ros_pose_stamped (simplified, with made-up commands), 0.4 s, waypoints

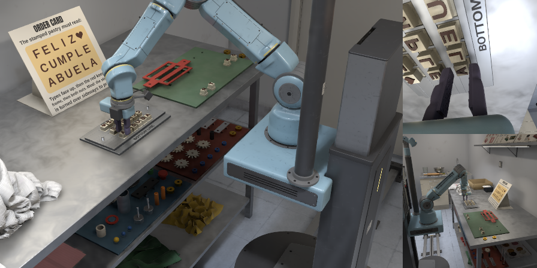R 461 317 893, -1 -1 -100, -100 1 1, 23. Base. Camera -457 1304 1739, 46 -70 -55, -84 -54 -1
pose: {position: {x: 0.4612, y: 0.3171, z: 0.8934}, orientation: {x: 0.705, y: -0.709, z: 0.000, w: 0.005}}
gripper: {position: 0.0230}
base: {forward: 0.0000, left: 0.0000, turn_left: 0.000}

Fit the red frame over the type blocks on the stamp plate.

pose: {position: {x: 0.4754, y: 0.2933, z: 0.9176}, orientation: {x: 0.617, y: -0.787, z: 0.000, w: 0.004}}
gripper: {position: 0.0470}
